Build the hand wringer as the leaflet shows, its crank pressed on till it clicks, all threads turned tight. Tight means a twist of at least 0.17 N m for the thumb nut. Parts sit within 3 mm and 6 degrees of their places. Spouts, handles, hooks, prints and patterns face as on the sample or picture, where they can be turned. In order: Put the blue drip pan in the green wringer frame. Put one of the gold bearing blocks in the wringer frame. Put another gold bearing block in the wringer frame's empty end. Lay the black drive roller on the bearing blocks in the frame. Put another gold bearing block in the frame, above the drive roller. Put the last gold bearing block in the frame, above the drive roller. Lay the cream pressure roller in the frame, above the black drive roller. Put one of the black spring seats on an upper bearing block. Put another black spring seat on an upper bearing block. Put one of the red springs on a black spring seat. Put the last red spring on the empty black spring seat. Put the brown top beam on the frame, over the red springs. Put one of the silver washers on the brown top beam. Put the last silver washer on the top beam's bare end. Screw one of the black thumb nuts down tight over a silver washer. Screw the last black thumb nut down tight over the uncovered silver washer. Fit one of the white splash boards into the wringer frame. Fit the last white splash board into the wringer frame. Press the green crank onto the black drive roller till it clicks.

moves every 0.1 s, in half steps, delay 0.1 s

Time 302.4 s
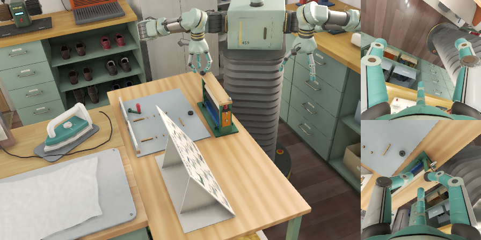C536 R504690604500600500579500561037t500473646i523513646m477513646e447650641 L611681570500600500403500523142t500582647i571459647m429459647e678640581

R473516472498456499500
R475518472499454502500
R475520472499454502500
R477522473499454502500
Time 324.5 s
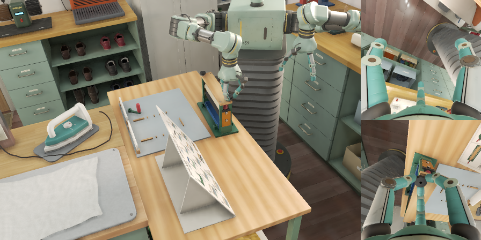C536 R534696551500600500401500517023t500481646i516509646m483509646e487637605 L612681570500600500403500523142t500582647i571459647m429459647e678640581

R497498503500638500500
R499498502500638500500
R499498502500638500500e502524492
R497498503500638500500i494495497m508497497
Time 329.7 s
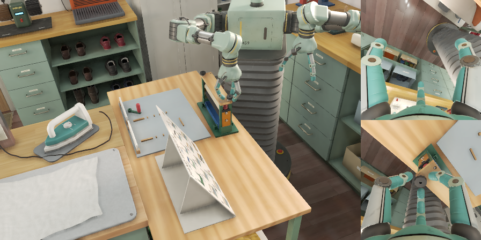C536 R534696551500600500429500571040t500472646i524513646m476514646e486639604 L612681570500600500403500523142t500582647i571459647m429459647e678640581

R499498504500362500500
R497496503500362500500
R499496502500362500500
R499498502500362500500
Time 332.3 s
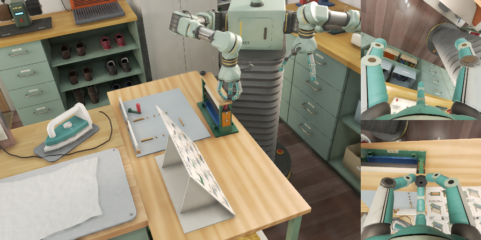C536 R534696551500600501466501406023t500480646i517509646m484509646e488633605 L612681570500600500403500523142t500582647i571459647m429459647e678641581

R499496504498632499500i494497498
R499496504500636500500t500505499i493496498m506497498
R499498502500638500500t500506498i492496497m507497497
R499498502500638500500m508496497
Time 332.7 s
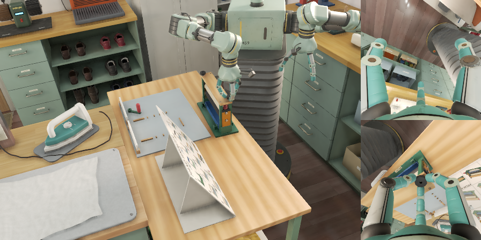C536 R534696552500600501410501457023t500480646i517509647m484509646e487636605 L612681570500600500403500523142t500582647i571459647m429459647e678641581

R499498502499638502500i492496496
R498498501499638502500
R498498501500638500500
R497498503498638499500e495524495
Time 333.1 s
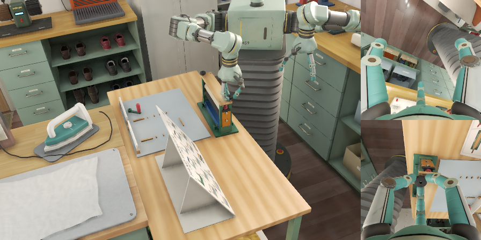C536 R534696551500600501407500537022t500480646i516509646m483509646e487637604 L612681570500600500403500523142t500582647i571459647m429459647e678641581

R497498503498638499500
R497498503500636500500
R498498501500638500500
R498498501500638500500
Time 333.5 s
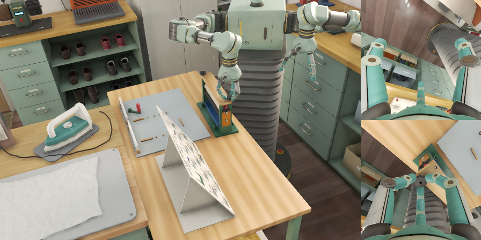C536 R534696552501600500464500593022t500480646i516509646m483509646e486641604 L612681570500600500403500523142t500582647i571459647m429459647e678641581

R498498501499638502500
R497498503500636500500
R497498503500638500500
R497498503500638500500e502528492
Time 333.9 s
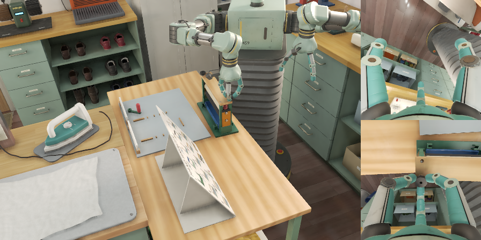C536 R534696551500600500544500590022t500481646i516510646m483509646e486644603 L612681570500600500403500523142t500582647i571459647m429459647e678641581

R497498503500638500500i493494497
R497498503500636500500
R497498503500638500500
R499498504500638500500
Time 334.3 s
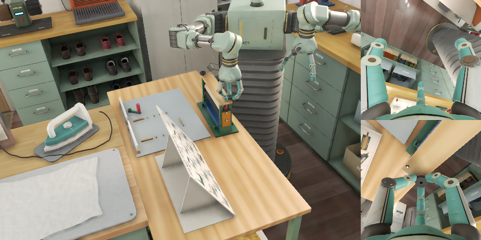C536 R534696551500600500596500529022t500481646i517510647m484510646e486648602 L612681570500600500403500523142t500582647i571459647m429459647e678640581

R499498504500638500500
R498498506500636500500
R498498506500636500500e506532493
R499498504500638500500
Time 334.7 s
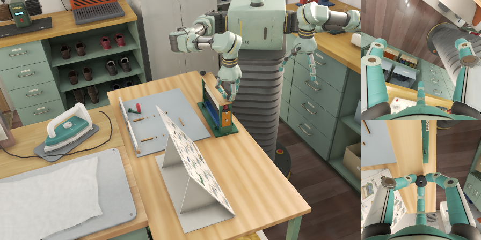C536 R534696551500600500586500449022t500481646i517509647m484509646e486653601 L612681570500600500403500523142t500582647i571459647m429459647e678640581

R499498504500638500500
R499498504500634500500i491495496
R499498504500614500500e515546490
R499498504500588500500
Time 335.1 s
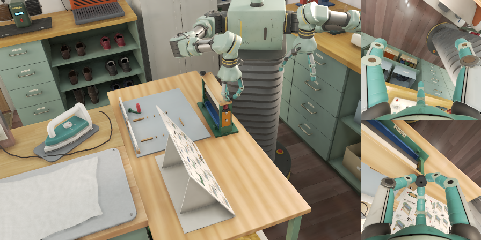C536 R534696551500600500522500402022t500481646i517509647m484509646e487658600 L612681570500600500403500523142t500582647i571459647m429459647e678641581

R499498504501552498500
R499498504500524500500
hold
hold
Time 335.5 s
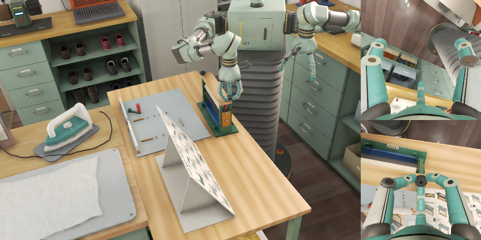C536 R534696551500600500491500400022t500481646i517509647m484509646e489663599 L612681570500600501403500523142t500582647i571459647m429459647e678641581

R499498502500500500500
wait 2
R499498504500498500500t500504498i493497497m506497497
R499498504500494500500t500501499i498499499m502499499
R499498504500492500500t500499500i501500500m499500500
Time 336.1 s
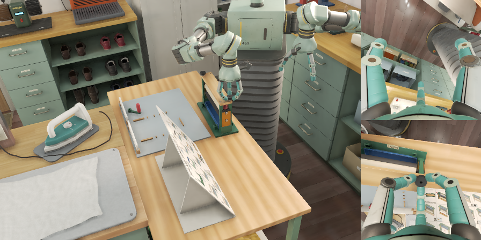C536 R534696551500600500491500400022t500480646i517509647m484509646e489663599 L612681570500600500403500523142t500582647i571459647m429459647e678641581

R499498504500488500500t500498500i502501500m498501500
R499498504500468500500t500497500i503501500m497502500e497484503
R499498504500442500500t500496500i504502500m497503500
R499496502500408500500t500495500i506503500m493504500e492460506
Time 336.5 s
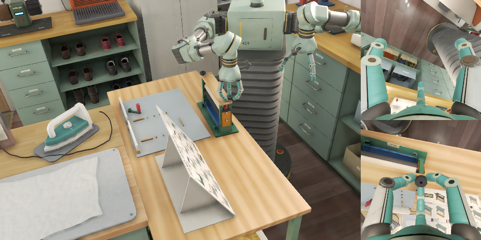C536 R534696551500600501504501400028t500478646i520511647m481510646e488661599 L612681570500600500403500523142t500582647i571459647m429459647e678640581

R499496502500384500500t500496500i504503500m495503500
R498496501500368500500t500497500
R499496504501364498500
R499498504501362498500
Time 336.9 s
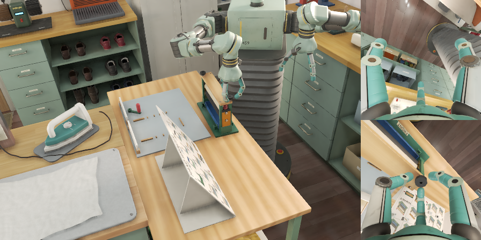C536 R534696551499600500566501425039t500473646i524513647m476514646e487654601 L612681570500600500403500523142t500582647i571459647m429459647e678641581

R499498504501362498500
R499498504498362499500
R499496504498364499500
R499498504500364500500
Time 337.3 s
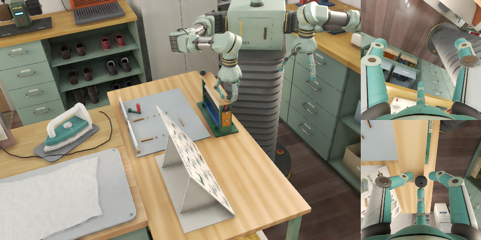C536 R534696551500600500600500498039t500472646i524514647m476514646e486649602 L612681570500600500403500523142t500582647i571459647m429459647e678641581

R498496501500364500500
R498498501500362500500
R499496502500362500500
R499498504500362500500
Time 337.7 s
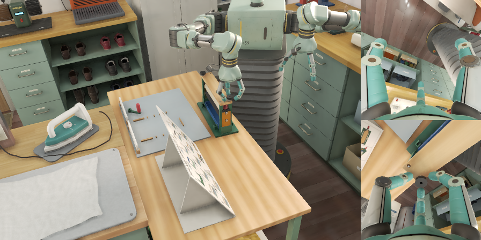C536 R534696551500600500569500572039t500472646i524514647m476514646e486645603 L612681570500600500403500523142t500582647i571459647m429459647e678640581

R499496504500362500500e504488501
R499498504500362500500
R499498504500362500500
R499498504501362498500
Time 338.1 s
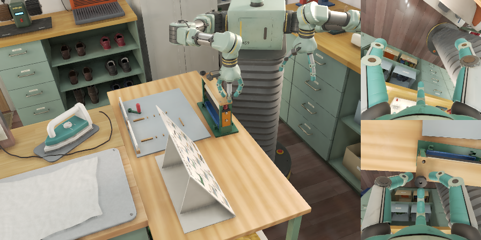C536 R534696551500600500494500600039t500472646i524514647m476514646e486642604 L612681570500600500403500523142t500582647i571459647m429459647e678640581

R499498502501362498500
R499496502501362498500
R499496504498362499500
R499498504498362499500
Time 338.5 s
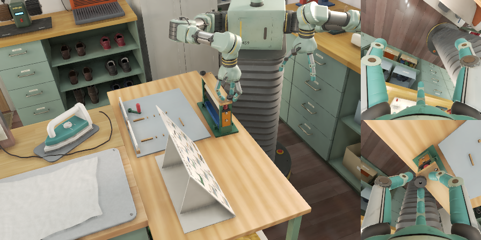C536 R534696551500600500422500563039t500472646i524514647m476514646e487638604 L612681570500600500403500523142t500582647i571459647m429459647e678640581

R499498504500362500500
R497498503500364500500
R499498502500364500500
R499498502500362500500
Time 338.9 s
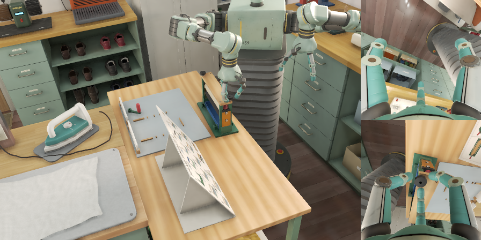C536 R534696551500600500401500486039t500472646i524514647m476514646e487635605 L612681570500600500403500523142t500582647i571459647m429459647e678640581

R499496502500362500500
R499496504500362500500
R499498504500366500500
R499498504500384500500
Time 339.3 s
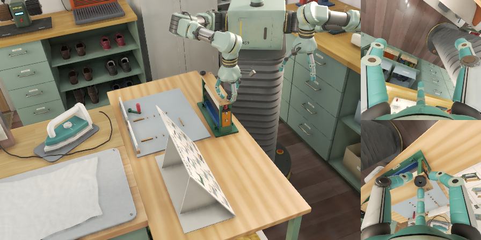C536 R534696551500600500443500418039t500472646i524514647m476514646e488633605 L612681570500600500403500523142t500582647i571459647m429459647e678640581

R499498504500410500500
R499498504500448500500
R499498504500476500500
Re502512494
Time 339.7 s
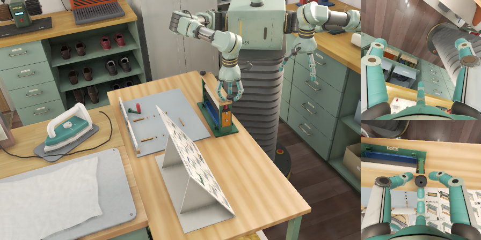C536 R534696551500600500490500401039t500472646i524514647m476514646e488632606 L612681570500600500403500523142t500582647i571459647m429459647e678640581

hold
hold
hold
R499496502500502500500t500503501i496498500m503498500
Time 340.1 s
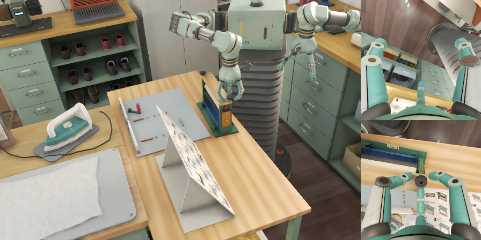C536 R534696551500600500491500400039t500472646i524514647m476514646e488633605 L612681570500600500403500523142t500582647i571459647m429459647e678640581

R499498502500504500500t500509501i495497500m504498500
R499498504500506500500t500504500m504498500
R499498504500508500500t500506500i495497500m504498500
Rm504498500
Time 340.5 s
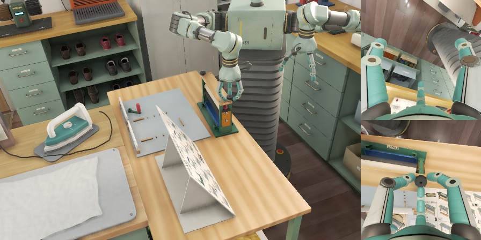C536 R534696551499600501488500401029t500479647i519511647m480511646e488633605 L612681570500600500403500523142t500582647i571459647m429459647e678640581

R499496504500510500500t500502499i497499499m502499499
R499498502498532499500t500505498i494497497m505497498
R499498502498560499500t500507497i492495496m507496497
R498498501498594499500
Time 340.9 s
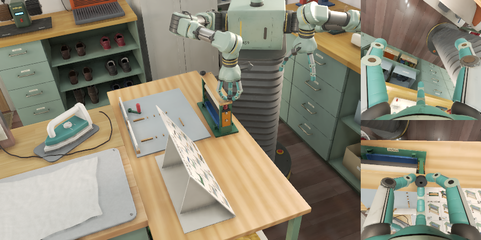C536 R534696551500600500472500404023t500480647i517510646m483509646e488634605 L612681570500600500403500523142t500582647i571459647m429459647e678640581

R497496503500616500500m505498498
R498496501500632500500t500505498i495497498m503499499
R499498502500636500500t500506498i494497498m504498499
R498498501500638500500i493497497m505497498
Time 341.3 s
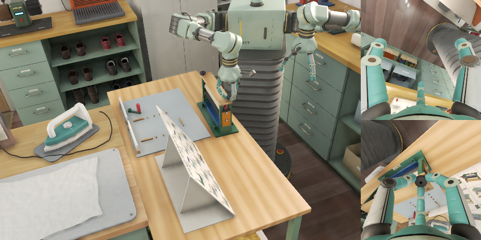C536 R534696551500600501415500448023t500480647i517509646m483509646e488635605 L612681570500600500403500523142t500582647i571459647m429459647e678640581

R497498503498638499500t500507497i492496496m506497497
R497498503498638499500
R497498503500638500500i493496497
R497496503500638500500
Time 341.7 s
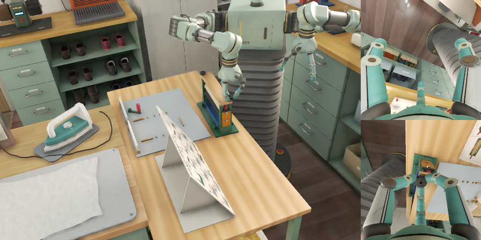C536 R534696551500600500404500527022t500481646i516509646m483509646e487637605 L612681570500600500403500523142t500582647i571459647m429459647e678640581

R497496503500638500500e500522494
R497496503500636500500
R497498503500636500500
R497498503500638500500
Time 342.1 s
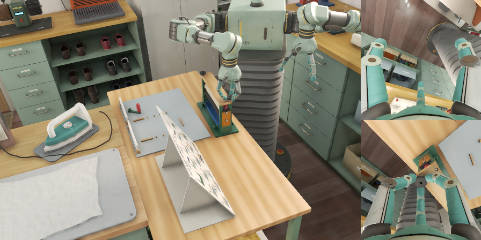C536 R534696551501600500454500589023t500481646i516510646m483509646e486640604 L612681570500600500403500523142t500582647i571459647m429459647e678641581

R497498503499638502500
R497496503500638500500
R499496504500638500500
R499496504500638500500e502528492
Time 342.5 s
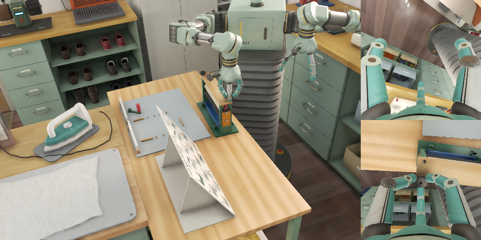C536 R534696551500600500535500594023t500481646i516510646m483510646e486643603 L612681570500600500403500523142t500582647i571459647m429459647e678641581

R499498504500638500500i494494497m507496497
R499498504500636500500
R499498504500636500500
R499496504500636500500
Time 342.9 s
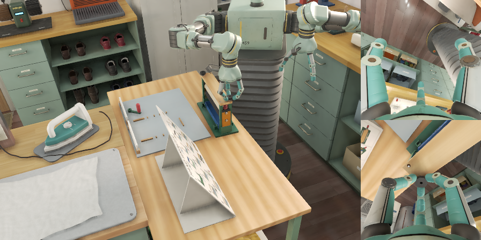C536 R534696551500600500592500539022t500481646i517509647m484510646e486648602 L612681570500600500403500523142t500582647i571459647m429459647e678640581

R499496504500638500500
R499498504500638500500
R499498504500638500500
R499498504500638500500i492496496
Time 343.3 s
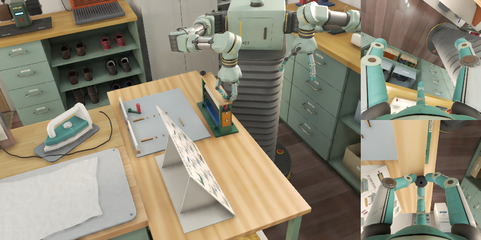C536 R534696551500600500591500458022t500481646i517509647m484510646e486652601 L612681570500600500403500523142t500582647i571459647m429459647e678640581

R499496504500638500500e508534492
R499498504500636500500
R499498504500632500500
R499498502500614500500e515538490
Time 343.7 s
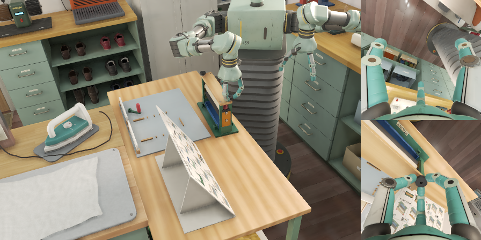C536 R534696551500600500532500405022t500481646i517509646m484509646e487657600 L612681570500600500403500523142t500582647i571459647m429459647e678640581

R499496502500590500500
R499498502500554500500
Rt500505498i493496497m505497498
Ri494496497m504498498
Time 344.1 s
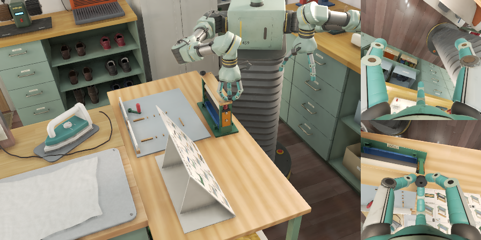C536 R534696551500600500491500400022t500481646i517509646m484509646e489664599 L612681570500600500403500523142t500582647i571459647m429459647e678640581

hold
Rt500504498i495497498
Rt500503499i496498499m503498499
R499496502500498500500t500501500i499499500m501499500
R499496504500496500500t500499500i501500500m499500500
R499498504500494500500t500498500i502501500m498501500
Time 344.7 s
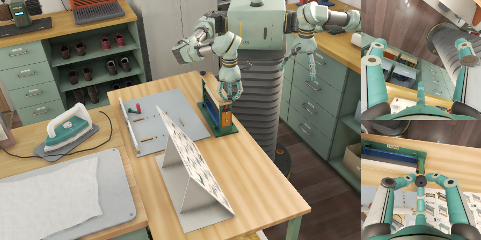C536 R534696551500600500492500400025t500479647i518509647m483509646e489663599 L612681570500600500403500523142t500582647i571459647m429459647e678640581

R499498504500488500500t500497500i503502500m497502500
R499498504500466500500t500496500i504502500m496503500e498484501 Le497504497
R499496504500440500500t500494500i505503500m495503501
R497496503500408500500i504503500m496503501e490464507
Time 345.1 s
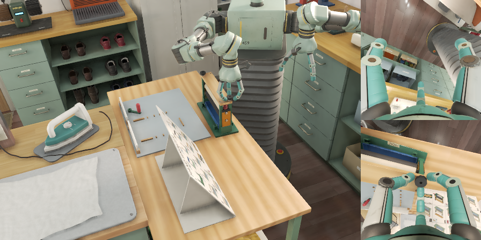C536 R534696551500600501509501400034t500475647i522512647m479512646e488661599 L612681570500600500403500523142t500582647i571459647m429459647e678641581

R497496503500384500500
R498498501500368500500
R499498502501364498500m499501500
R499498502501364498500
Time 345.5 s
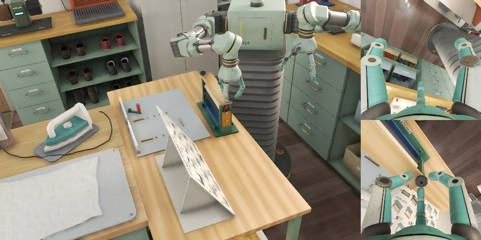C536 R534696551499600500574501433040t500472647i524514647m476514647e487655601 L612681570500600500403500523142t500582647i571459647m429459647e678641581

R499498504501364498500
R499496504500362500500
R499496504500362500500
R499496504498362499500
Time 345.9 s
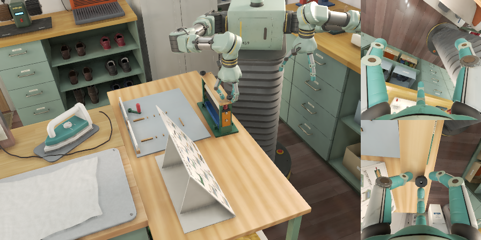C536 R534696551500600500600500508040t500472647i524514647m476514647e486650602 L612681570500600500403500523142t500582647i571459647m429459647e678641581

R499498504500362500500
R499498504500362500500
R499498502500362500500
R499498502500364500500
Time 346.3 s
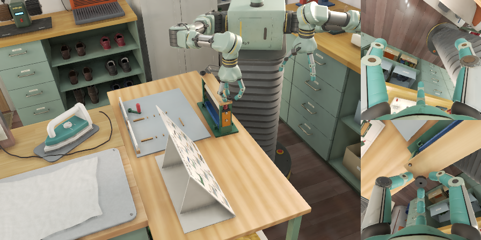C536 R534696551500600500561500579040t500472647i524514647m476514647e486645603 L612681570500600500403500523142t500582647i571459647m429459647e678641581

R499498504500364500500
R499498504500362500500
R499496504501362498500
R498496501501362498500e504492501
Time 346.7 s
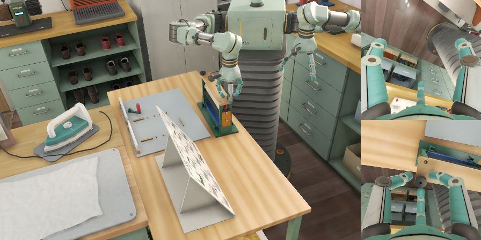C536 R534696551500600500483500599040t500472647i524514647m476514647e486641604 L612681570500600500403500523142t500582647i571459647m429459647e678641581

R498496501501362498500
R499498504500362500500
R499498504498362499500
R499498504498362499500
